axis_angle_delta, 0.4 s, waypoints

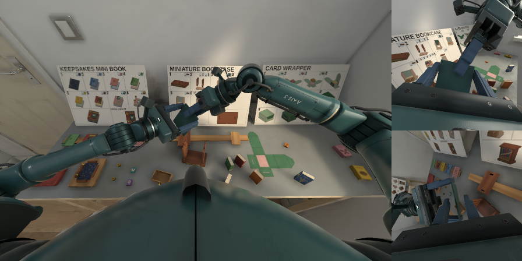R 441 16 232, 8 74 -67, 57 -59 -58, 34. L 438 30 230, 61 -77 -19, -79 -57 -21, 79. Base. Head 0 50. Camera 107 0 539, 65 0 -76, 0 -100 0

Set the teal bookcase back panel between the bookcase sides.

right position: 0.0 0.0 0.0; rotation: -0.01 -1.00 -0.01 0.5; gripper: 0.1
left position: 0.0 0.0 0.0; gripper: 7.6
base: 0.0 0.0 0.0
